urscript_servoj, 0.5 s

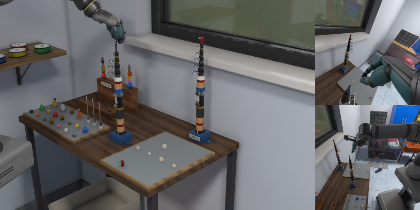R joints -30 31 -52 77 -14 61 100, 565 -163 388, 38 -7 -92, -18 -98 0, 1, tips 13 30 105, 13 50 106, 5 37 56. Torso joints 564. Base. Camera -677 -905 748, 83 41 -38, 43 -90 -2
servoj([-0.5233, 0.5374, -0.9096, 1.3367, -0.2452, 1.0668, 1.7380])
rq_move(253)
set_thumb([0.013, 0.030, 0.105])
set_index([0.013, 0.050, 0.106])
set_middle([0.005, 0.037, 0.056])
set_torso([0.564])
set_base([0.000, 0.000, 0.0000])

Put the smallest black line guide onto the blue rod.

servoj([-0.5368, 0.5829, -0.8864, 1.2104, -0.2249, 1.1776, 1.7579])
rq_move(254)
set_thumb([0.014, 0.035, 0.103])
set_index([0.014, 0.045, 0.104])
set_base([0.000, 0.000, 0.0001])
